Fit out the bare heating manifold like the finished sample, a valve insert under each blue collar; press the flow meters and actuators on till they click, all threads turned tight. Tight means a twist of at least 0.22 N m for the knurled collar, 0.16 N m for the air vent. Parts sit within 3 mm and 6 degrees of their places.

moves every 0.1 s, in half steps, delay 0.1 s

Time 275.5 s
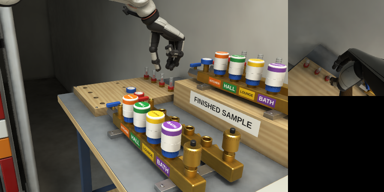C520 R523555494501600501587499550032t521540677i533593678m509593678r486557594l470555585e419489403

R492542496
R496546498
R499546498
R499536498
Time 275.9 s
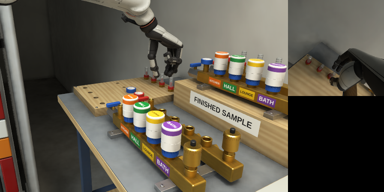C520 R521565494501600500587499550032t521540677i533593678m509593678r486557594l470555585e419489403

R501528497
R501520497
hold
R498500497
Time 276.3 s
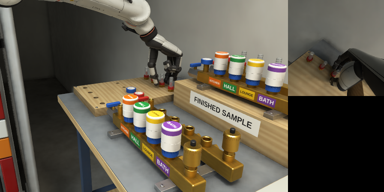C520 R522571494501600501587499550032t521540677i533593678m509593678r486557594l470555585e419490404

hold
Rt500506500i500494500m500495500
hold
Rt500505500i500493500m500495500
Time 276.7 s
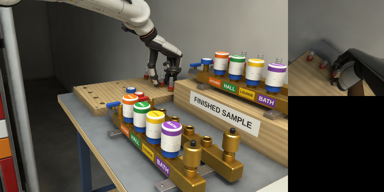C520 R521571494501600501587499550029t521541677i533592679m509592678r486557594l470555585e419490403

Rt500505500i500493500m500495500
Ri500493500m500495500
Rt500499500i500498499m500495500
R499500498m500495500
